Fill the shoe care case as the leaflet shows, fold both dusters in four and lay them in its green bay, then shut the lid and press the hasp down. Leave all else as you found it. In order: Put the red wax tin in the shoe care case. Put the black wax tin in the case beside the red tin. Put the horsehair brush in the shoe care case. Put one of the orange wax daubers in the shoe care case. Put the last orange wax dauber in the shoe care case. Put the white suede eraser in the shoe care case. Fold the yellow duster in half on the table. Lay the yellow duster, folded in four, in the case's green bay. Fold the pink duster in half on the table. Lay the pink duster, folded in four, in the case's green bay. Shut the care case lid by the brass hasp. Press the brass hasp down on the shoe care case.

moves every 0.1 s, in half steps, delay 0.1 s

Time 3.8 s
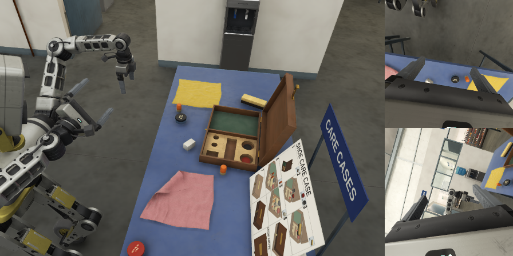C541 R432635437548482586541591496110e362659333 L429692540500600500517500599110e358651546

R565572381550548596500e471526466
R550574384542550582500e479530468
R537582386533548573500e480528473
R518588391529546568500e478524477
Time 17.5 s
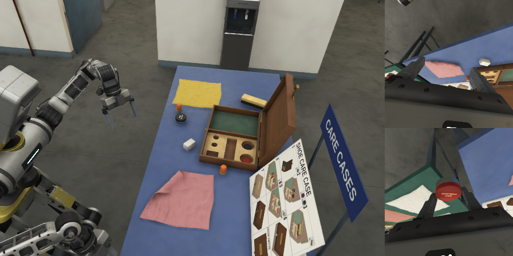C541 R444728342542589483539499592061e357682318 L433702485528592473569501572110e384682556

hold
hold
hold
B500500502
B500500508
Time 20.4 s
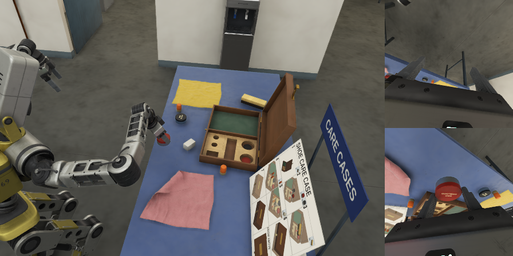C541 R473728493537589527440500580061e450682406 L340702555537592511470501596110e254682546

B500500523
R500500497 B500500515
R500498497500502500500 L503500500
B503500501
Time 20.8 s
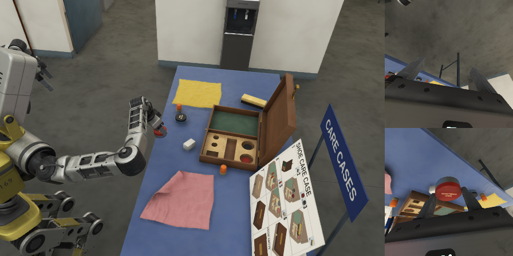C541 R468728503535589530434500575061e452682415 L331702555536592514463501593110e246682540

B509500499
B517500500
R501502502 B524500500
B531500500
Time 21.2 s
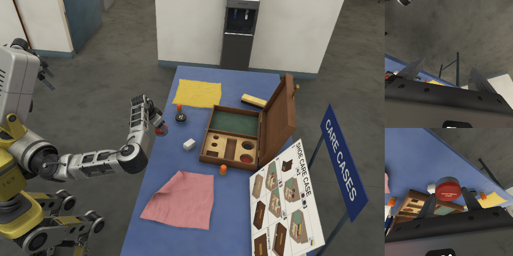C541 R471727506535589530435500576061e454682418 L334702558536592514463500593110e249682543

B537500500
B543500500
B549500500
B554500499
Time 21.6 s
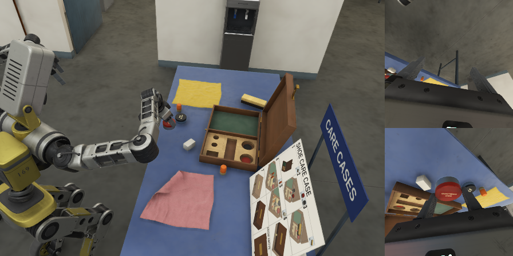C541 R481727522535589530435500576061e467682436 L344702574536592514463500593110e261682561

B558500499
B561500500
B565500500
B567500499
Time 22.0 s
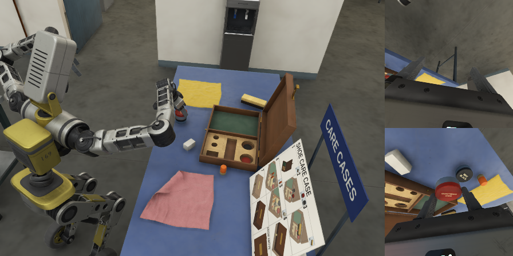C541 R494728540535589530435500576061e478682452 L357702593536592514463501593110e272682577

B569500499
B570500500
B571500500
B570500500
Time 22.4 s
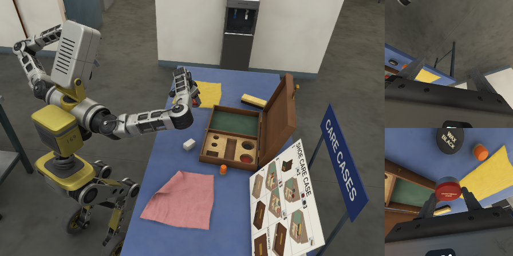C541 R511728565535589530435500576061e495682477 L375702618536592514463501593110e290682602

B569500499
B567500499
B564500500
B561500500
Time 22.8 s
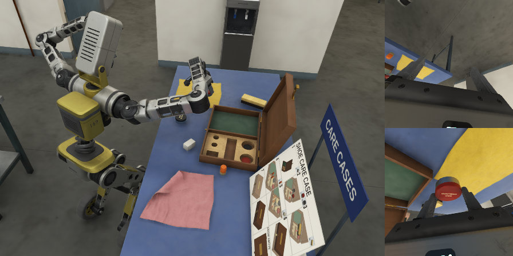C541 R529728591535589530435500576061e512682502 L392702643536592514464501593110e307682628

B557500499
B552500499
B547500500
B542500500
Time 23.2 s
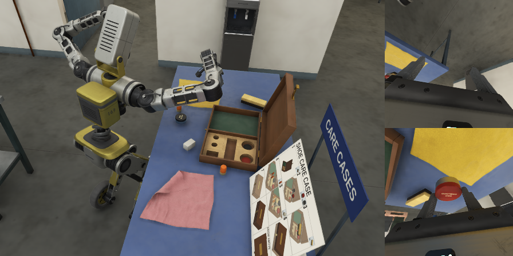C541 R545728614535589529435500576061e530682527 L409702667536592514464501593110e325682653

B536500500
B529500500
B523500500
B516500500
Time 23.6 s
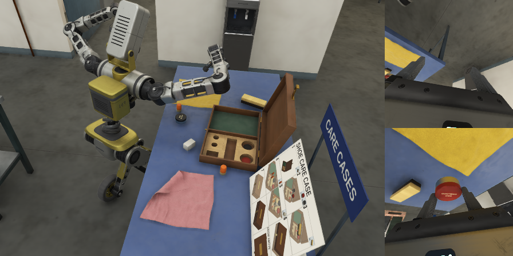C541 R553728625535589529435500576061e536682537 L416703678536592513464501593110e331682663

B508500500
B502500498
B500500491
B500500482
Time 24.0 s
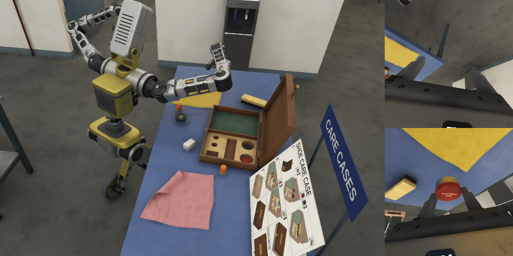C541 R556728628535589529435500576061e539682540 L419702682536592513464501593110e334682667

B500500471
R500500497 L502500499 B500500462
L502500499501502502500 B500500453
B500500445
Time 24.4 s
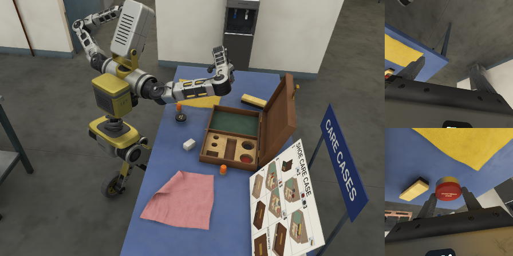C541 R560728616537589526442500581061e536682530 L428702681538592510472501596110e342682673

R501500499 B500500438
B501500432
L501500499 B501500428
B500500425
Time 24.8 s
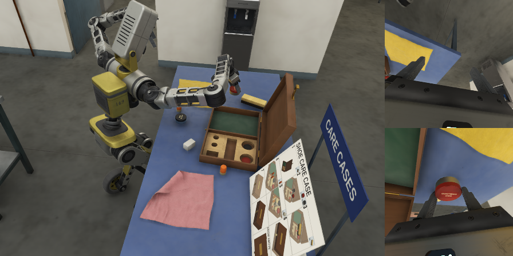C541 R567728588542589519458500591061e527682508 L450702676538592504491500600110e364681685

R498498499 B499500422
B500500421
B500500422
B500500425
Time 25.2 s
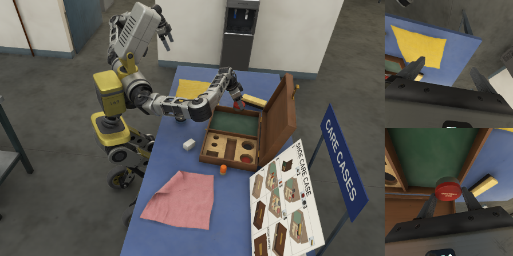C541 R567727551545589509481500598061e509683483 L474702664538592494515500599110e393681693

B500500428
R500500500 B500500432
B500500438
B500500445
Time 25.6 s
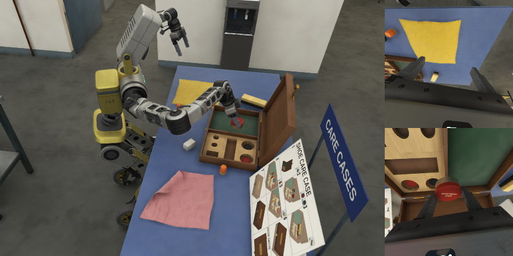C541 R560728518546589499503500600061e488683464 L495703649536592486537500593110e422681695

L500500502 B500500453
B500500461
R500500502 B500500471
R502500502 L498500502 B500500481
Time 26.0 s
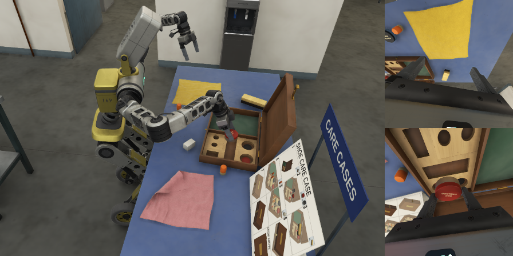C541 R551728496545589492518500598061e471683454 L506703636533592481550500587110e441681692

B500500491
R502498502
hold
hold
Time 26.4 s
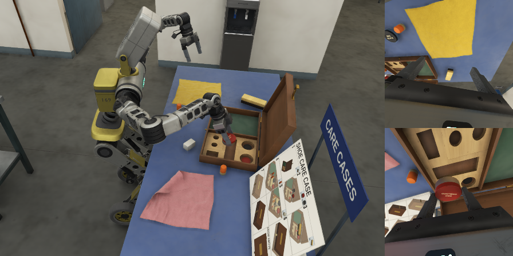C541 R548728492545589490522500598061e468682452 L508703633533592480553500585110e445682692

hold
R514504495
R531510487
R557518476
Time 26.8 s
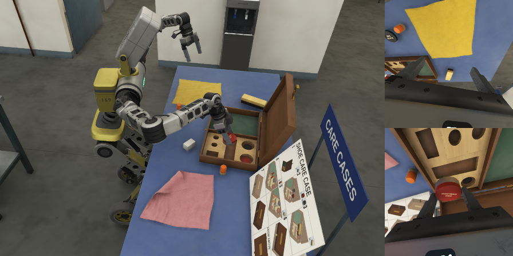C541 R550728491545589490522500598061e468682453 L508702633533592480553500585110e445682692

R575526467500500498500
R571534469
R557540476
R541536482
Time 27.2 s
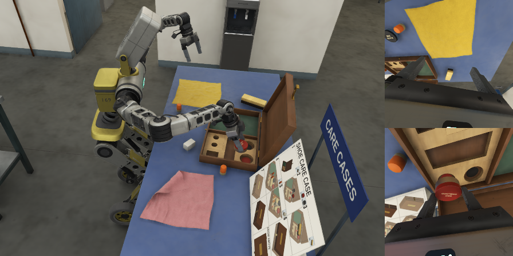C541 R563734485545589490522500598061e475685457 L508703633533592480553500585110e445682692

R529528487
R514514495e508498508
hold
hold
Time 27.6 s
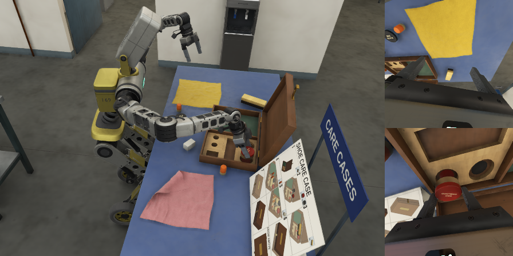C541 R570740483545589490522500598061e479687460 L508703633533592480553500585110e445682692

hold
hold
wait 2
R502510500
R502520500500500502500
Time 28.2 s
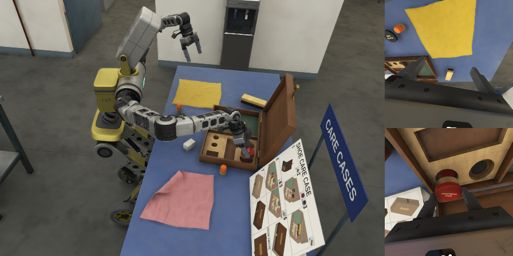C541 R570740483545589490522500598061e479686460 L508703633533592480553500585110e445682692

R502524500
R500524500
R500520500
R500516500
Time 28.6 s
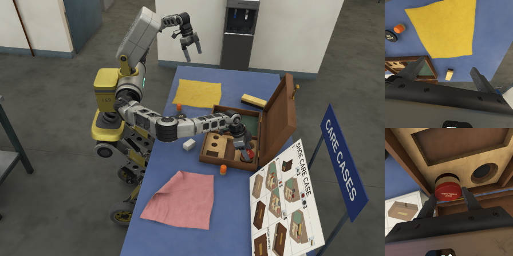C541 R570745483544589490522500598061e480688460 L508703633533592480553500585110e445682692

hold
hold
R500500500
hold
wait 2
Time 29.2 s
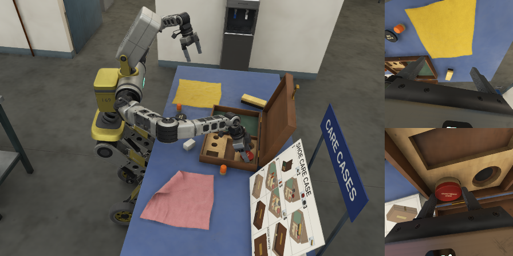C541 R570747483544589490522500598061e480689460 L508703633533592480553500585110e445682692

R500504500
R500510500
R500512500
R500510500
R500506500
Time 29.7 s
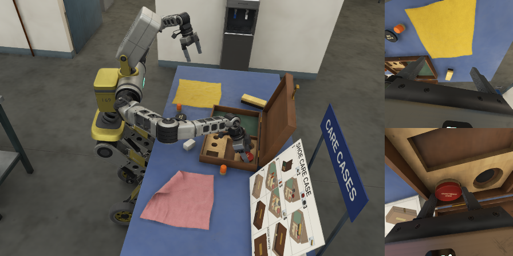C541 R571749483544589490522500598061e480690460 L508703633533592480553500585110e445682692

R500504500500500500510
R500504500500500502507
R500504500
hold
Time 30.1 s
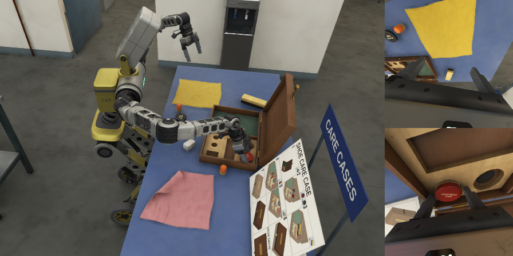C541 R571750483544589490522500598068e481690460 L508703633533592480553500585110e445682692

hold
hold
R500484500
R500466500
R496442504500498500500
